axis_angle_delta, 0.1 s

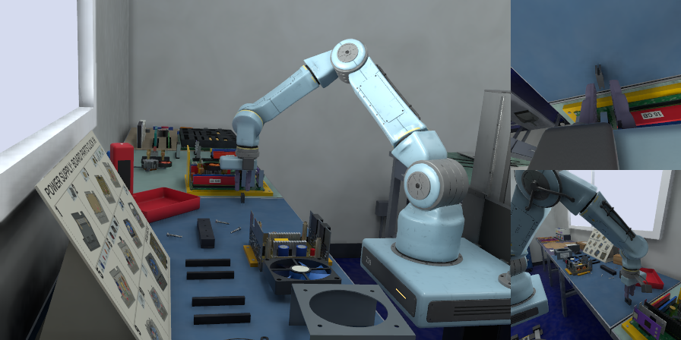R 456 -348 47, 0 0 -100, 100 -7 0, 19. Base. Camera 693 1067 411, -18 -96 -21, -98 17 6

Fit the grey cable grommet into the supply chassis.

position: 0.0 0.0 -1.4; rotation: 0.74 0.67 -0.08 0.1
base: 0.0 0.0 0.0
